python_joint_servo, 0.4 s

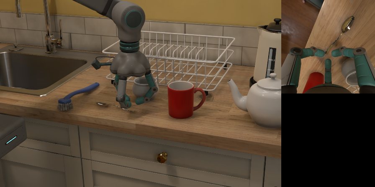R joints -46 16 15 89 1 61 -44, 453 357 931, -2 0 -100, 1 100 0, 26, tips 0 -23 161, 20 11 161, -19 11 161. Camera 1008 -841 1505, -37 85 -38, 92 39 -3
arm.servo_j([-0.806, 0.280, 0.267, 1.552, 0.013, 1.056, -0.765])
arm.gripper.move(0.026)
arm.move_thumb(0.000, -0.023, 0.161)
arm.move_index(0.020, 0.011, 0.161)
arm.move_middle(-0.019, 0.011, 0.161)

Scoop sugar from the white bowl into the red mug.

arm.servo_j([-0.798, 0.251, 0.277, 1.582, 0.030, 1.009, -0.782])
arm.gripper.move(0.025)
arm.move_index(0.019, 0.011, 0.160)
arm.move_middle(-0.020, 0.011, 0.160)
